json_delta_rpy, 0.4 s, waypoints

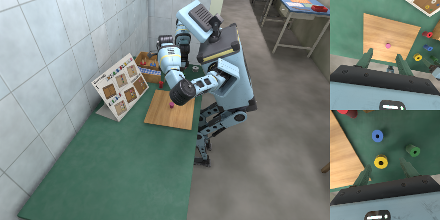R 310 -42 106, -1 1 -100, -1 -100 -1, 80. L 382 286 283, 0 1 -100, 1 -100 -1, 65. Base. Camera 182 1233 912, 14 -72 -68, -97 -22 3

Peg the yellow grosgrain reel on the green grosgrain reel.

{"right": {"position": {"x": -33.7, "y": 21.0, "z": -8.0}, "rotation": {"roll": 0.2, "pitch": 0.2, "yaw": 0.1}}, "left": {"position": {"x": 0.0, "y": 0.0, "z": -0.1}}, "base": {"forward": 0.0, "left": 0.1, "turn_left": 0.0}}
